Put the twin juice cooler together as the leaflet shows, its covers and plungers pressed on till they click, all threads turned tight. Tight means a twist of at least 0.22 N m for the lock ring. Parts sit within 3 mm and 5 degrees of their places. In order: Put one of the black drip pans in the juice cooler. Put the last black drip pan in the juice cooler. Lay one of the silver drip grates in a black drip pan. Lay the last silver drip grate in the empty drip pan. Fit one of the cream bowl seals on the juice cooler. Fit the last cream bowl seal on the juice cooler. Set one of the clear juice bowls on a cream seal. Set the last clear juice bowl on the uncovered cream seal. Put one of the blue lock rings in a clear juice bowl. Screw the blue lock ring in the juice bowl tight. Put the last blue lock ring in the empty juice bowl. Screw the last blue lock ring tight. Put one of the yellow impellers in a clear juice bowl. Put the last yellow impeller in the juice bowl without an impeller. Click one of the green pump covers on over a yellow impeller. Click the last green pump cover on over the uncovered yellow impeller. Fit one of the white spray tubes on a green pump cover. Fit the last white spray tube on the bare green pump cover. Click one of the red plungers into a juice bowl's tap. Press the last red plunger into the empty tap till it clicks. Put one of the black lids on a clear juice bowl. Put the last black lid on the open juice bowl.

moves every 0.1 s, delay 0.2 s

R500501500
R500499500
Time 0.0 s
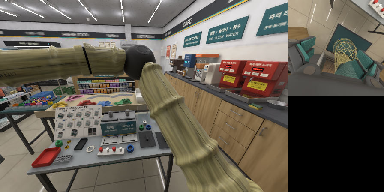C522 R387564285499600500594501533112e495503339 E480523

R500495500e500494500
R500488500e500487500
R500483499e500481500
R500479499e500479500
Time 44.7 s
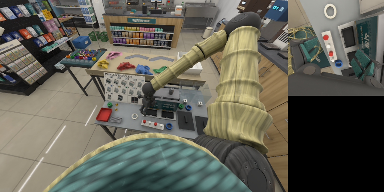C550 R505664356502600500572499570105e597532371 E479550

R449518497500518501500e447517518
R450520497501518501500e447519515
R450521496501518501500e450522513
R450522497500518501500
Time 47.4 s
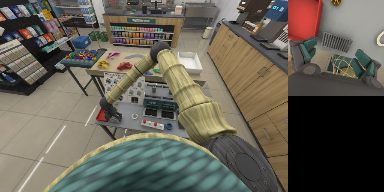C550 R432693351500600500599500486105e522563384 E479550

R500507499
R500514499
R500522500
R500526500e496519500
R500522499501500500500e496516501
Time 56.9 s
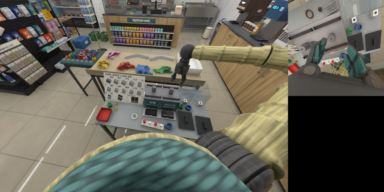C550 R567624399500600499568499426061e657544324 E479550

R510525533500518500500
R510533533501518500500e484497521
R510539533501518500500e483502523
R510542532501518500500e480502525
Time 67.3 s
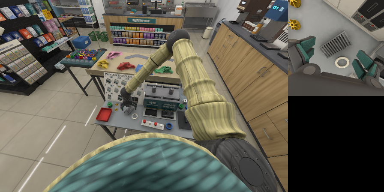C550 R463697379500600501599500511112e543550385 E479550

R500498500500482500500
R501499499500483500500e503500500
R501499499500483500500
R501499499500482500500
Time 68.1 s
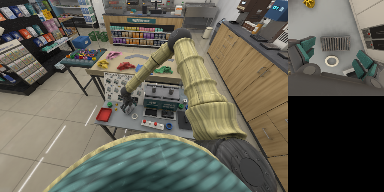C550 R464694379500600500577500563112e545549385 E479550

R500499499500484499500
R500500499500488499500
R500500499500493500500
R500500500500497500500
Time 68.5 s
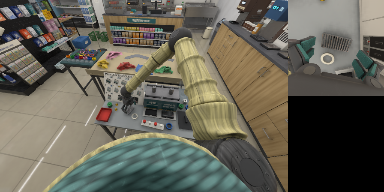C550 R464694379500600500562500579112e546548385 E479550

R501500500
hold
hold
hold
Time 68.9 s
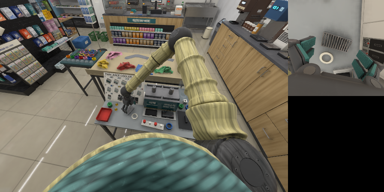C550 R464693379500600500558500581112e545548385 E479550

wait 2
R499507500
R499514500
R499521499
R499525500e492517502
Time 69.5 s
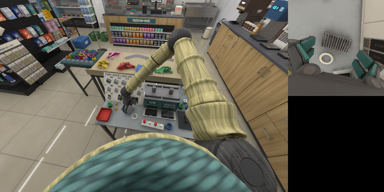C550 R464695379500600500558500581112e545548385 E479550

R499521500e495517502
R500513499e497510501
R500505500e500504501
Re499501500
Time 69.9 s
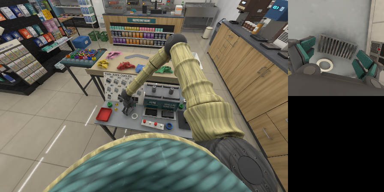C550 R464704379500600500558500581112e542555386 E479550

hold
R500501500500500500476
hold
hold
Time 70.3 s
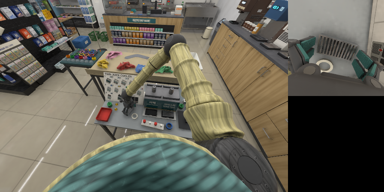C550 R464704379500600500558500581112e541555386 E479550

hold
hold
hold
R501494498500501500500
R504488496500503500500
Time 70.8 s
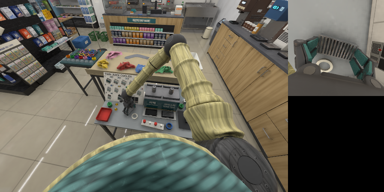C550 R464704379500600500558500581099e541555386 E479550

R513484489500509500500e515486499
R522483481500515500500e521484498
R527483478500517500500e525484498
R527484478500518500500e525486497
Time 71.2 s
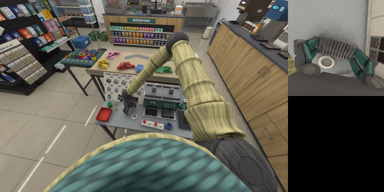C550 R466700376500600500564500577099e545552386 E479550

R525486482500519500500e525489497
R524490486499519499500e525493497
R525492490499519499500e527495497
R527494493499519500500
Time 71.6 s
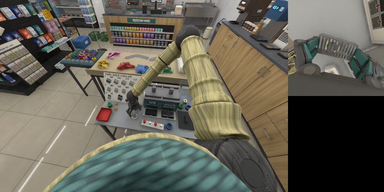C550 R478693368500600501582500557099e556546385 E479550

R529495497500519500500
R530498499500518500500
R532500501500518500500
R534501504500519499500e539504492
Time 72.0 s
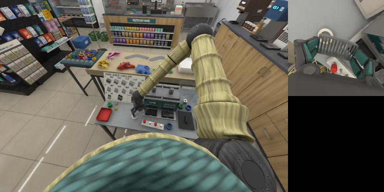C550 R490690365500600501595500530099e569544383 E479550

R536502506500519499500e542506490
R537504508500518500500
R533505509500516500500
R526504508500512500500
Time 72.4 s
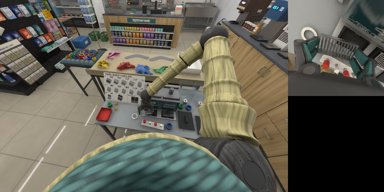C550 R505690366500600501600500502099e586545379 E479550

R514503505500506499500
R504501502500502499500
hold
hold
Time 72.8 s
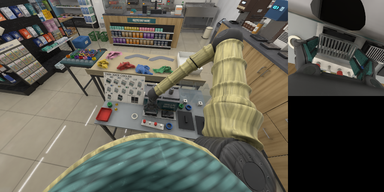C550 R516691369500600500599500484099e598546375 E479550

hold
hold
hold
R500503500503500498500
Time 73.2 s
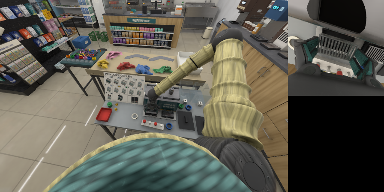C550 R516691370500600500599500484099e598546375 E479550

R501505501505500497500
R501507501507500495500
R500508501508500494500
R499509501
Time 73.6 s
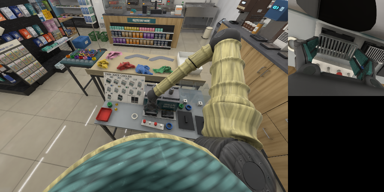C550 R517692370503600504599498484099e596547376 E479550

R499509500
R499507499
R498504498499500501500
R498503499496500503500
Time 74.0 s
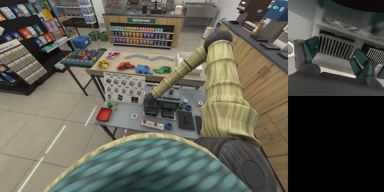C550 R517696370508599511598494483099e591549379 E479550

R500504500494500504500
R501504501494500504500
R501504502494500504500
R500505502496500503500
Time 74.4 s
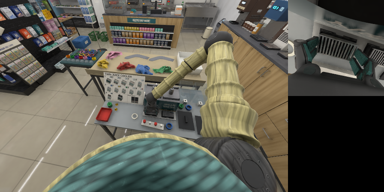C550 R516698370505600506599496484099e592550378 E479550

R500506500
R500504499
hold
hold
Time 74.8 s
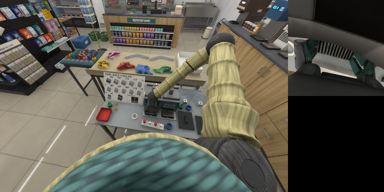C550 R516700370500600500599500484099e594551377 E479550

R500501500500500500510
R500501500500500500509
hold
hold
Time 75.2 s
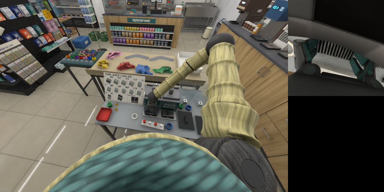C550 R516700371500600500599500484105e594551378 E479550

R500499499
R500492499e506497497
R498485500
R490478498
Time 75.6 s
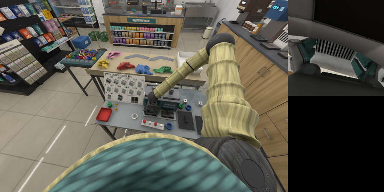C550 R517700370500600500599500484108e594551377 E479550

R480476496500500500466
R467486495
R457498493e460502514
R453505492e455510515
